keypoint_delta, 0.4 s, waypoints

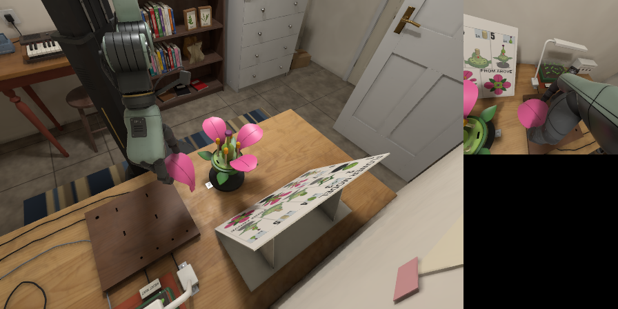R -134 439 316, 19 97 17, -5 18 -98, 43, tips 20 13 149, 19 97 150, 8 54 76, -13 52 68. Base. Camera 1470, 3 78 63, 100 -4 0

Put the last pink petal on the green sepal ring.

R548478511441502500496498543t501511499i501490499m500500500r500500500 B500500500
